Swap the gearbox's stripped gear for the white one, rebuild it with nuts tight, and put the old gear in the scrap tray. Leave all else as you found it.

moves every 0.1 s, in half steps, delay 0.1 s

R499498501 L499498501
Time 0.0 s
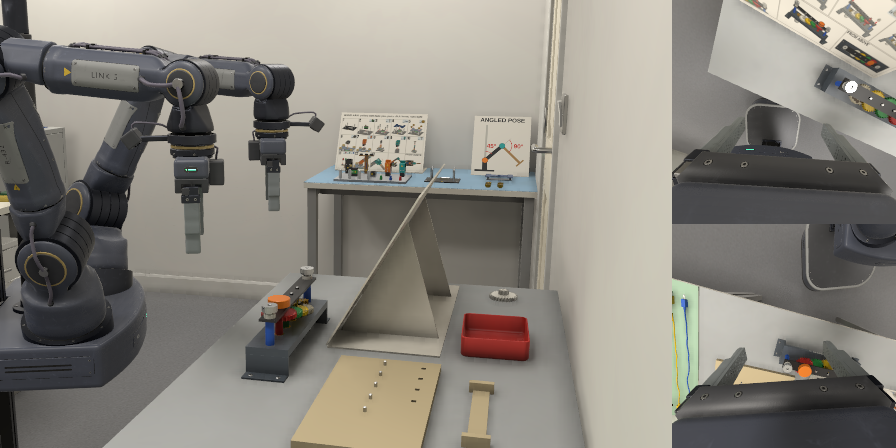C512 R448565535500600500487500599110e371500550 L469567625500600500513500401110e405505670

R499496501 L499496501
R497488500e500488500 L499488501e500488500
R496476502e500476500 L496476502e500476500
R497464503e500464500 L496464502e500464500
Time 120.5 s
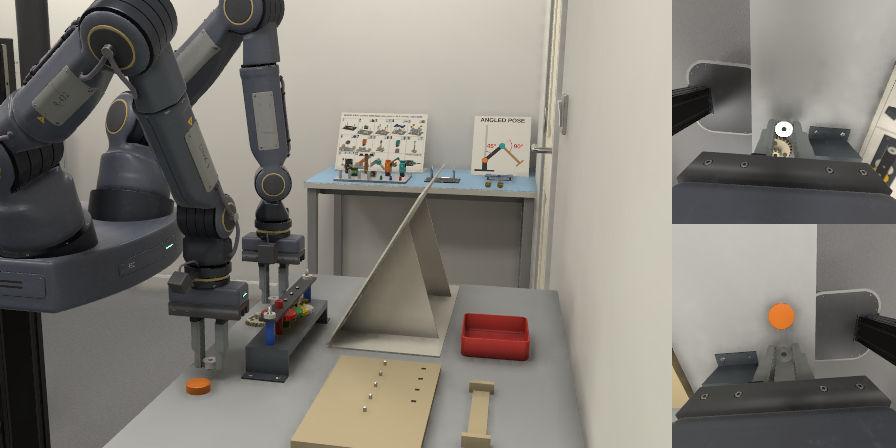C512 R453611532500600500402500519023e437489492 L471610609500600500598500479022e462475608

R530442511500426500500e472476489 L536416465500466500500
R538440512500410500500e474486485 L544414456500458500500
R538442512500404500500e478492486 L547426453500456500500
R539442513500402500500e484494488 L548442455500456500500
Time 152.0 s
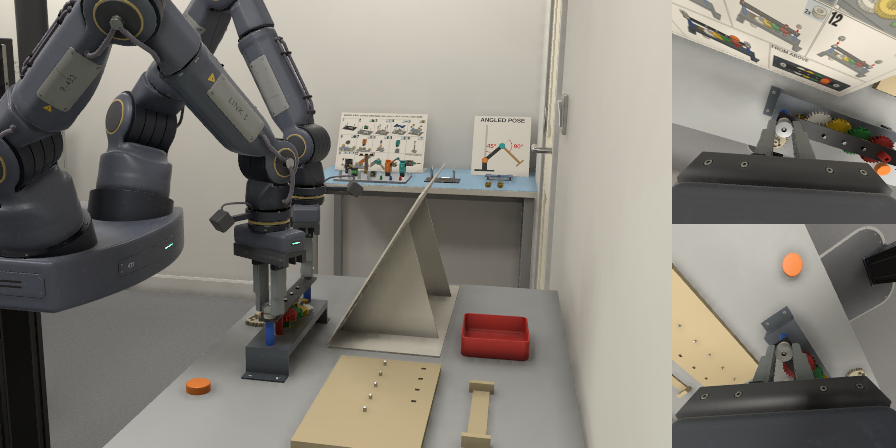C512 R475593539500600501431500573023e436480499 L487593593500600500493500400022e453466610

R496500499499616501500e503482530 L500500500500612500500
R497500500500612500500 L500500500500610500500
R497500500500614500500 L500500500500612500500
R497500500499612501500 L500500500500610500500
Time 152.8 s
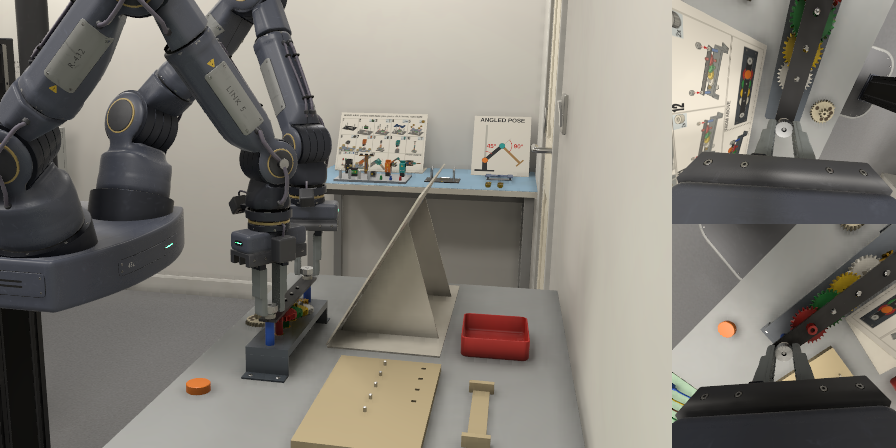C512 R475593539500600500582500558023e436470515 L487593593500600500402500520022e462469629

R497500500500556500500 L499500499500556500500
R497500500500554500500 L499500499500552500500
R497500500500552500500 L499500499500552500500
R497500500500552500500e504498514 L499500499500552500500
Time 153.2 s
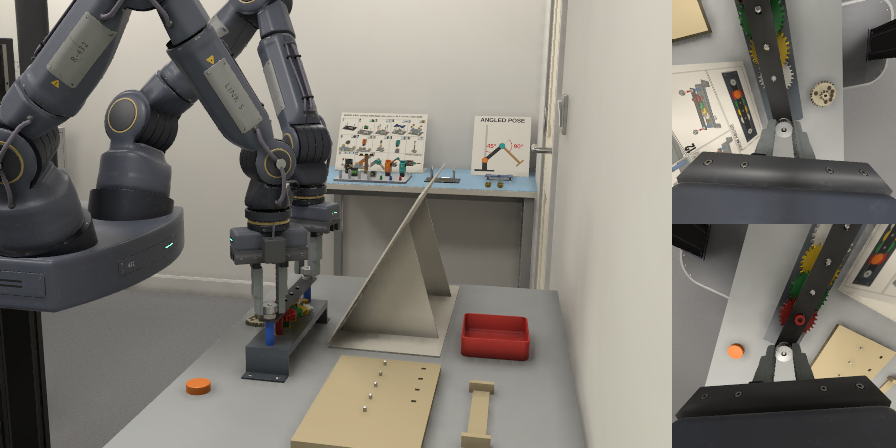C512 R475593539500600500598500520023e436469520 L487593593500600500418500557022e464471633

R499500501500552500500 L499500499500554500500
R499500501500550500500 L499500499500550500500
R497498500500532500500 L499500499500532500500
hold
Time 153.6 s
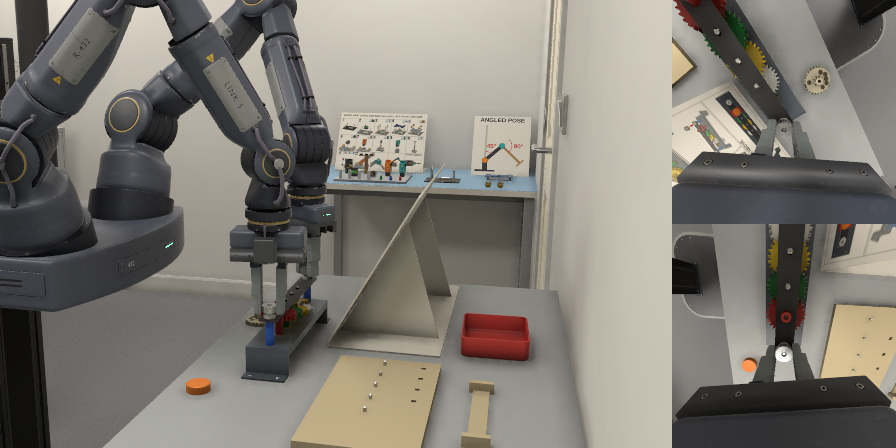C512 R475593539500600500599500488023e436468523 L487593593500600500440500580022e466472636

R499498499 L499500499500504500500
R499498499500502500490
R499498499500504500500
R499498499500514500500
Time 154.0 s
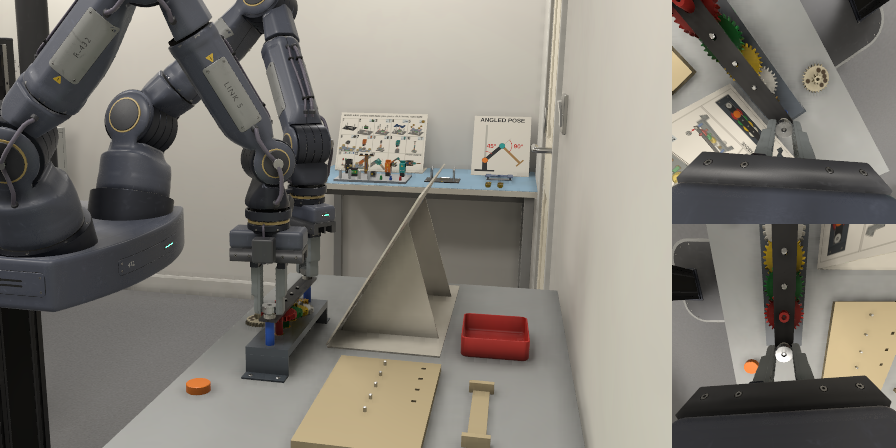C512 R475593539500600500599500486022e436468523 L487593593500600500441500581022e466472636

R499498499500528500500
R499498499500536500500
R499498499500534500500
R497498500499522499500
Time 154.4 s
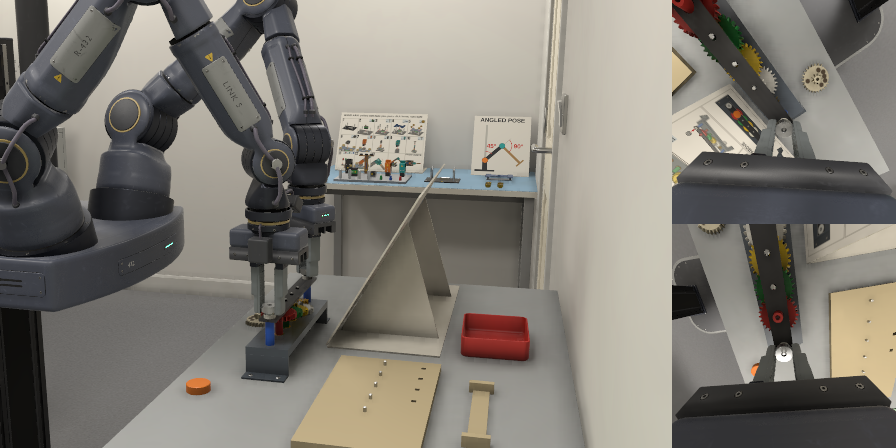C512 R475593539500600500595500468022e436467524 L487593593500600500441500581022e466472636

R497498500499510499500
hold
hold
R497498500500502500514 L499500499500500500514
hold
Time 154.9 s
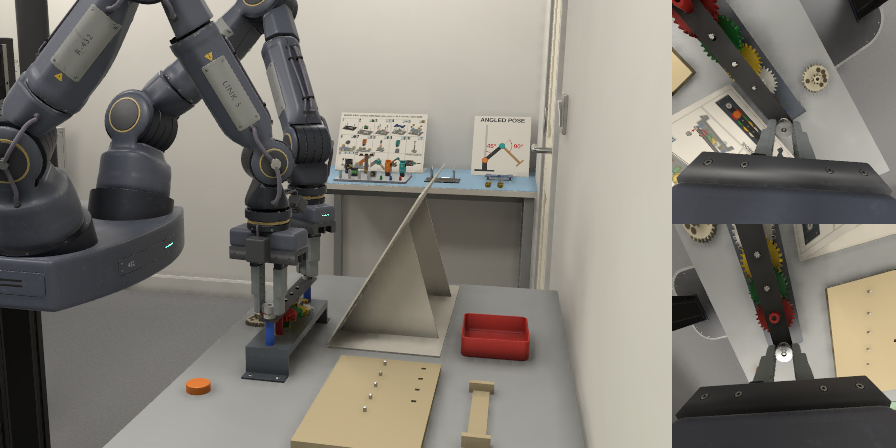C512 R475593539500600500593500462022e436467526 L487593593500600500441500581022e466472636

hold
hold
hold
hold
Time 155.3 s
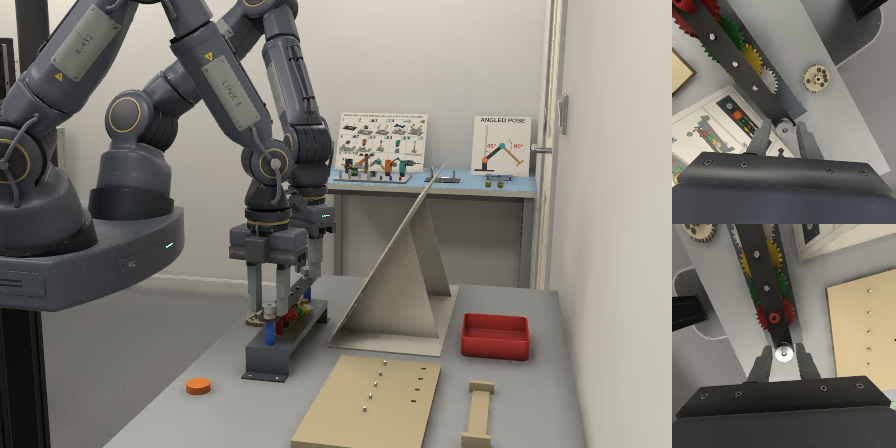C512 R475593539500600500592500462036e436467526 L487593593500600500441500581036e466472636

R500492500 L499492501
R500478500 L499480501
R491470495500498500515 L487472502500492500532
R477470487500496500500 L473470503500478500500
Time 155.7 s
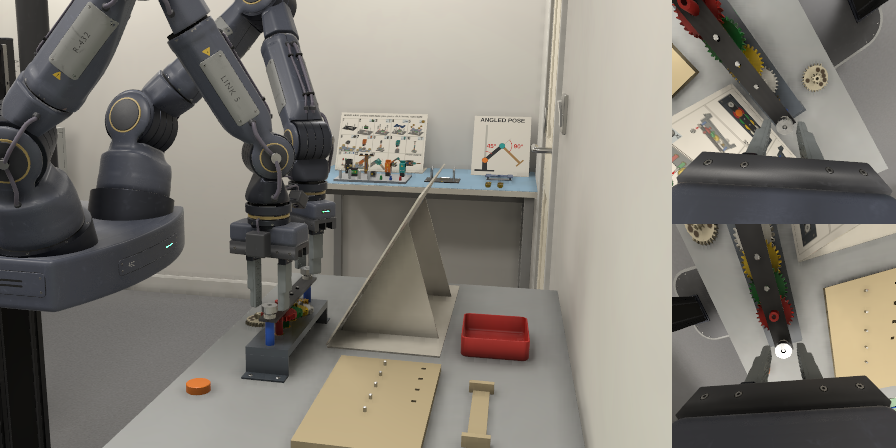C512 R475590538500600500592500462043e435466526 L487591593500600500441500581036e465471637

R463486475500494500500 L458476505500462500500
R451508465500490500500 L444484506500448500500
R445536459500490500500e500508470 L437502505500442500500
R444558458500490500500 L434522505500440500500
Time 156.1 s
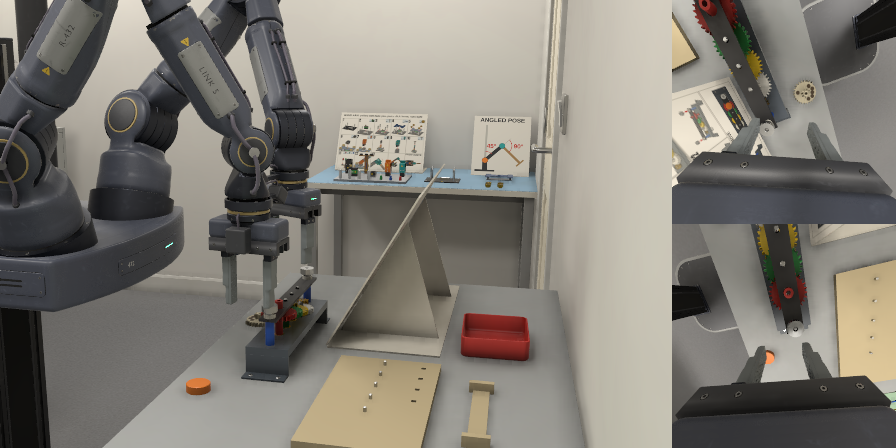C512 R466589533500600500594500467051e430462522 L477587594500600500419500559068e459465636

R445572459500490500500 L441542506500446500500
R444574461500490500500 L452560506500456500500
R447564464500490500500 L466570505500470500500
R456544469500492500500 L483572504500486500500
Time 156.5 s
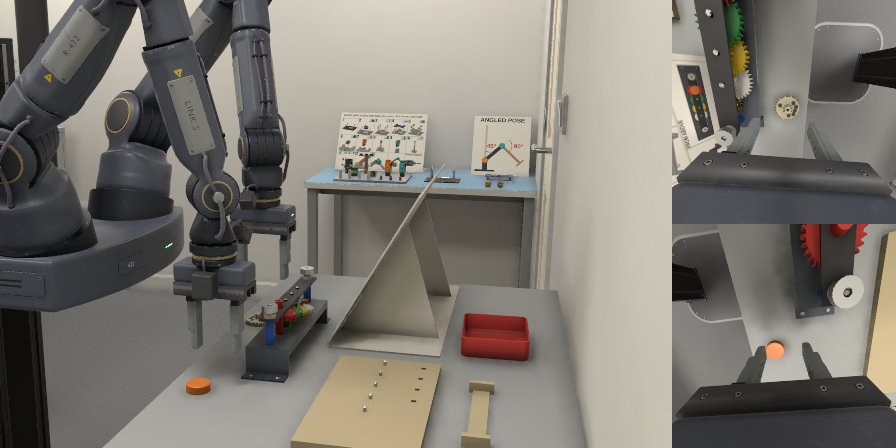C512 R455605524500600500597500474051e436469518 L466597595500600500403500526068e456464624

R472524480500494500500 L496562502500496500500
R485510492 L499544501
L499524501
hold
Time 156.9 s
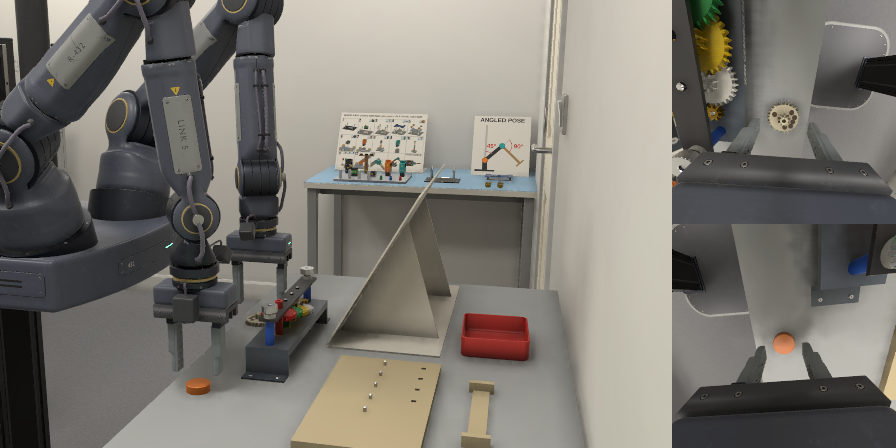C512 R450610520500600500597500478051e440473517 L465609595500600500402500522068e461474610

hold
R499498501
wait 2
R499514501 L497514500
R499530499 L497530500
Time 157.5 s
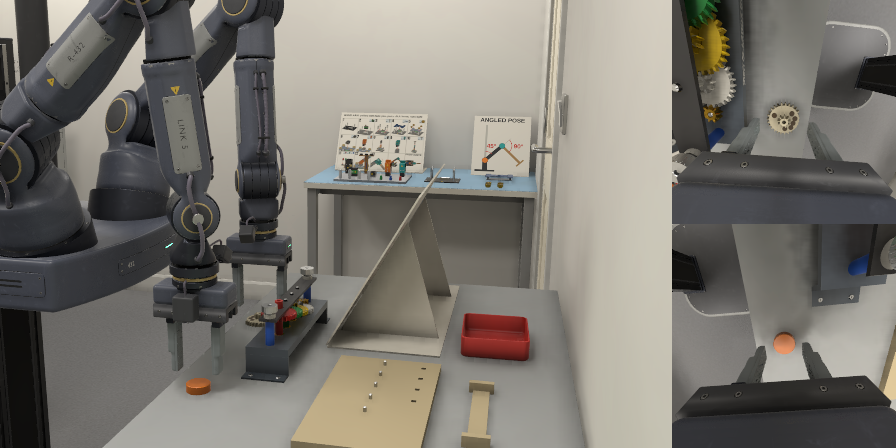C512 R450609520500600500597500478051e440473517 L465609595500600500403500522068e461474610

R499532499 L499534501
R497526500 L499528501
R497516503 L499516501
R499506501
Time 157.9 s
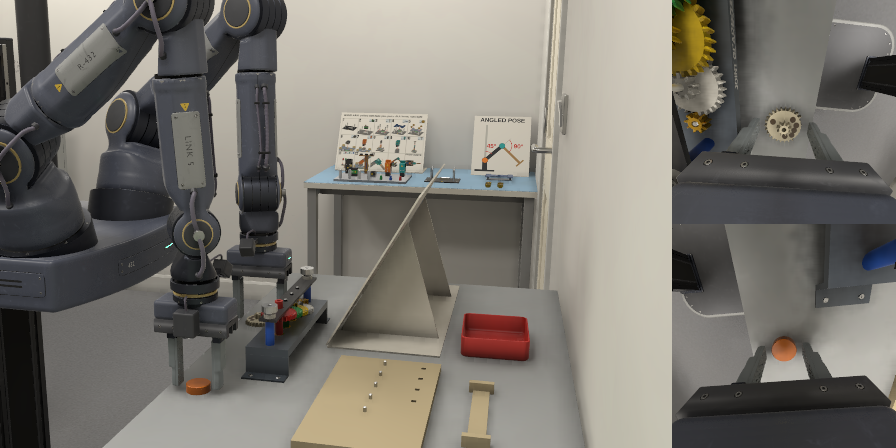C512 R450616520500600500597500477051e445479518 L465616596500600500403500522068e463479603

L497500500
hold
R499500501499500499460 L499500501500500500475
R499500501499500499460
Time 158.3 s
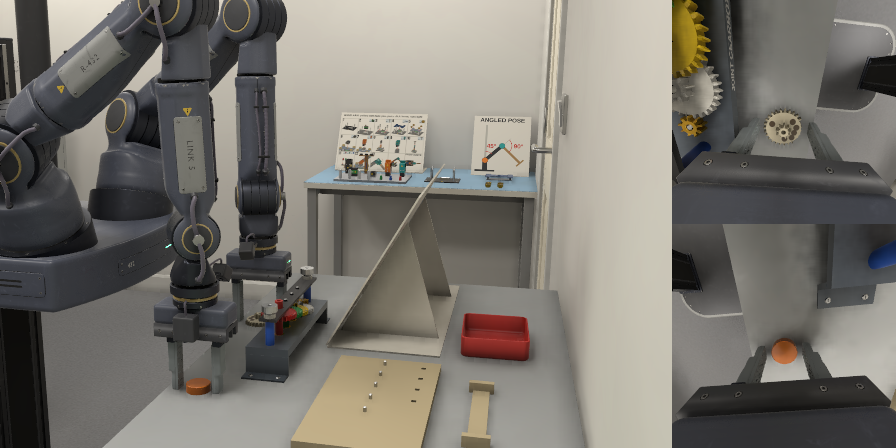C512 R450617520500600500597500477051e446480519 L465617595500600500403500522068e463480602

R499500501500500500460 L499500501
hold
R499500499500500500461
hold
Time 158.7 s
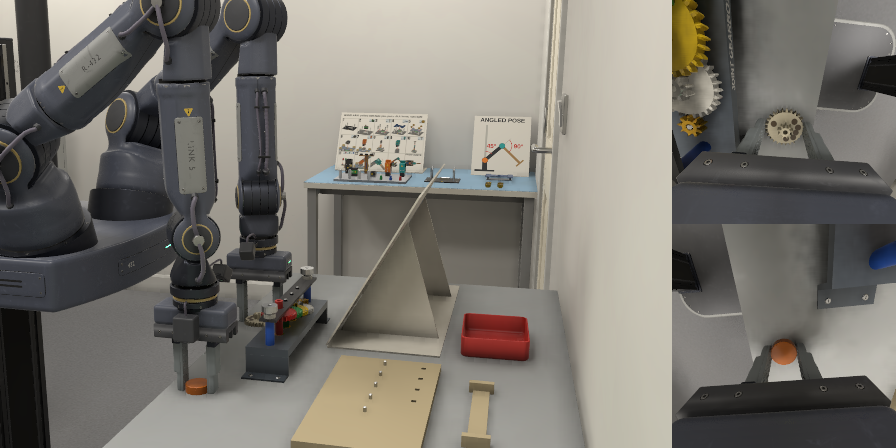C512 R450617520500600500597500477035e446480520 L465617595500600500403500522053e463480602

R499498501
hold
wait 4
R499480501 L499480501
R500458503 L499458501
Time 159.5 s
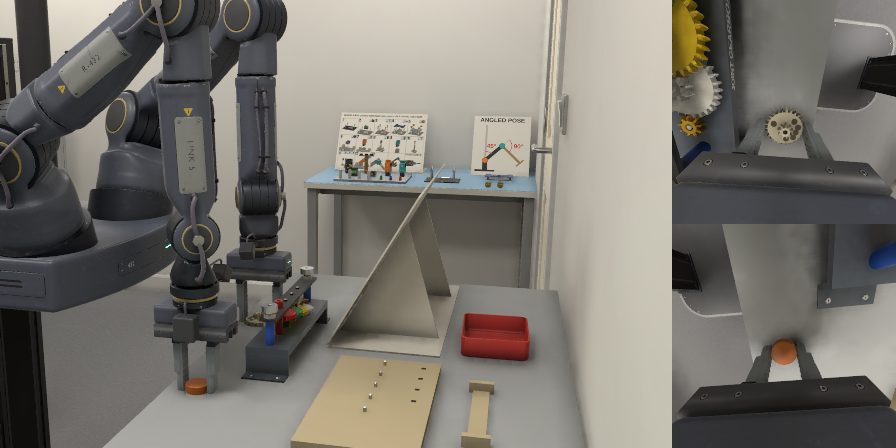C512 R450617520500600500597500477035e446480520 L465617595500600500403500522053e463480602

R506438511 L497438500
R514428520 L499428501500498500500
R530420535e439446494 L512416505500490500500
R544420550e448456502 L526414507500478500500
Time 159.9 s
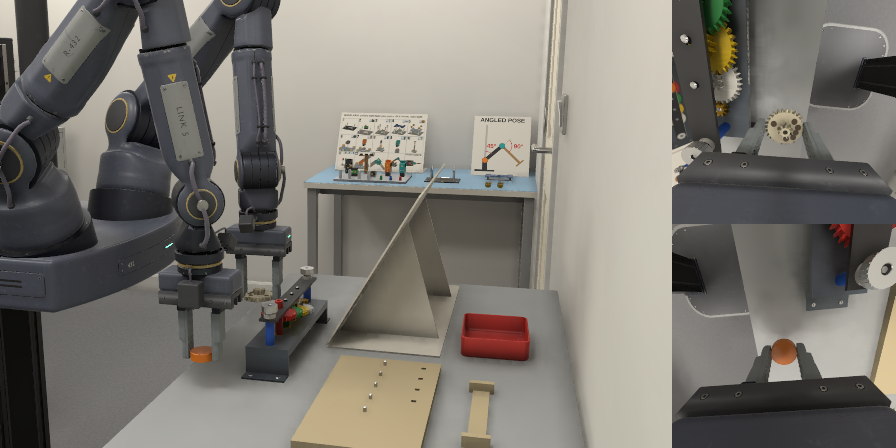C512 R454601524500600500597500478035e433467518 L466600596500600500402501519053e458467619

R552426559e462468512 L549414511500460500500
R555436565 L567418514501442501500
R556458566 L582424516500432500500
R558478564 L589428517500426500500
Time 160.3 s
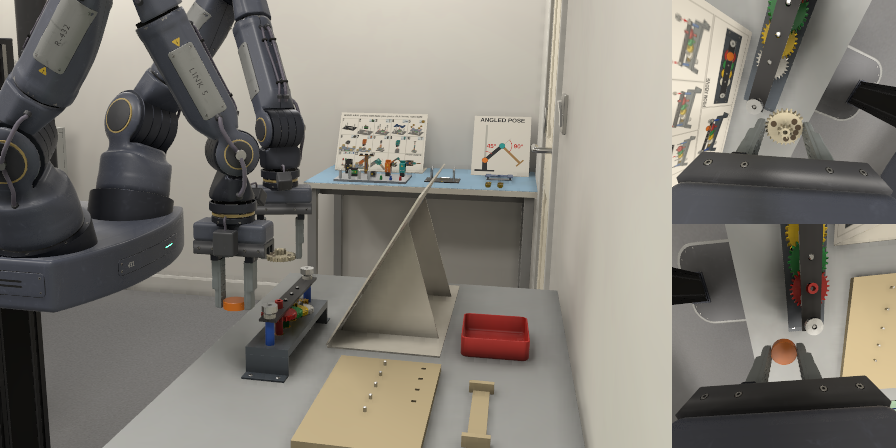C512 R465588537500600500597500477035e428462522 L480583598500600500402500481053e452460634

R555498562 L590432519500424500500
R546512554500500500500 L586434517500426500500
R535518542 L589430517500426500500
R523518528 L589430517500426500500e502502486
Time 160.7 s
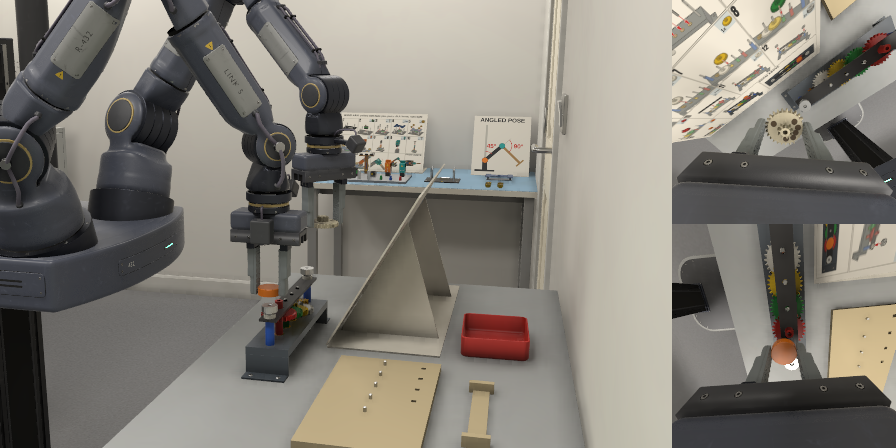C512 R475589548499600500597500478035e434465528 L497570602500600500423500437053e450459637

R509512514 L589430517501424499500
L587430516501426499500
L583430518501430499500
R499498499 L576432517500436500500
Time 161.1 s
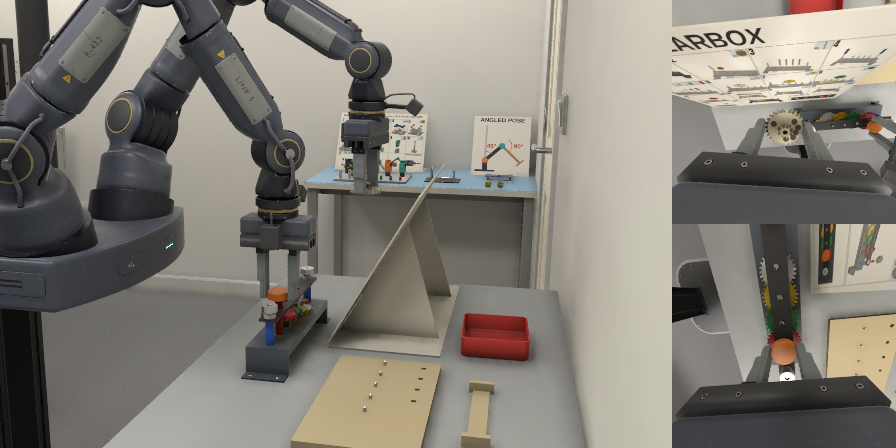C512 R477591551500600500597500477035e438467531 L518553606500600500474500404053e453461633

L554442511500452500500
L536454508500468497500
L516474503500484497500
L503490500500496500500
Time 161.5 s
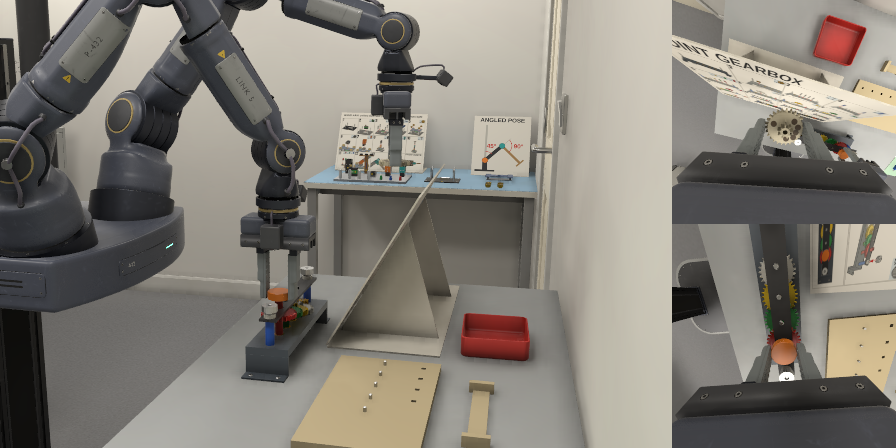C512 R477591551500600500597500478035e437467531 L527544608500600500499500400053e455462631

hold
hold
hold
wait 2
R497502500
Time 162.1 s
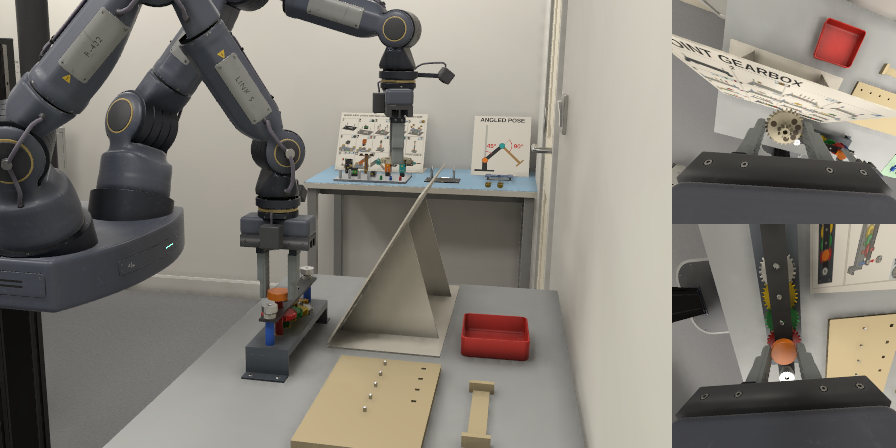C512 R477591551500600500597500478035e437467531 L527544608500600500499500400053e455463630

R497504500
R499508499
R499508499
R497508500
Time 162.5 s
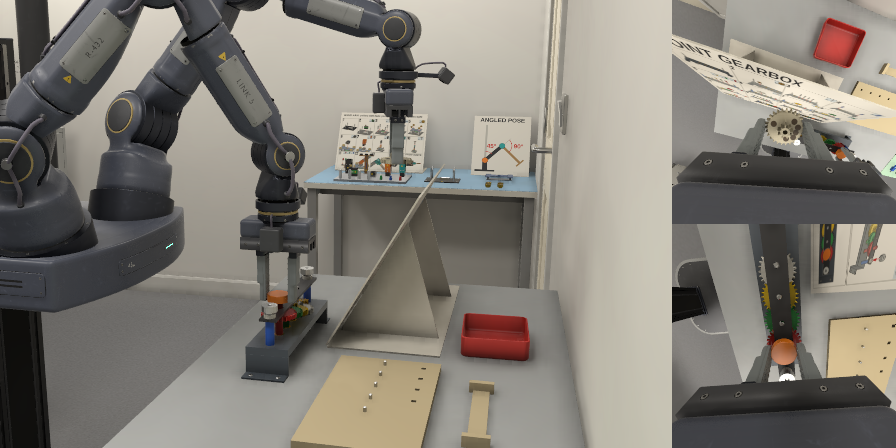C512 R477592550500600500597500478035e439468532 L527544608500600500499500400053e455463630

R497506500
hold
hold
hold
R497504500
